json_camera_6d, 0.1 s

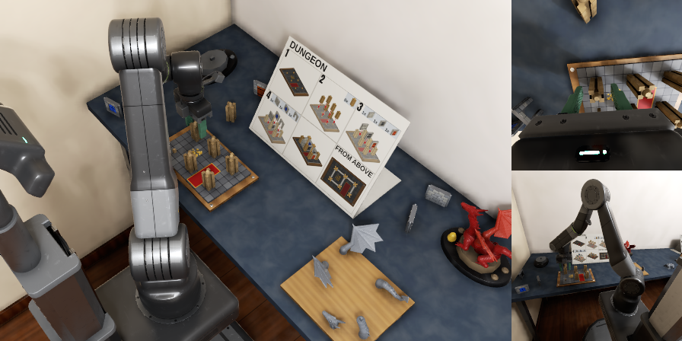R -169 -122 1633, 1 62 78, 65 59 -48, 52. Base. Camera 1271, -1 -62 -79
{"arm": {"position": [-0.169, -0.122, 1.633], "rotation": [0.759, -0.514, 0.399, 0.651, 0.591, -0.477], "gripper": 0.052}, "base": [0.000, 0.000, 0.000]}

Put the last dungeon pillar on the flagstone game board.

{"arm": {"position": [-0.162, -0.149, 1.608], "rotation": [0.733, -0.538, 0.416, 0.680, 0.571, -0.460], "gripper": 0.052}, "base": [0.000, 0.000, 0.000]}
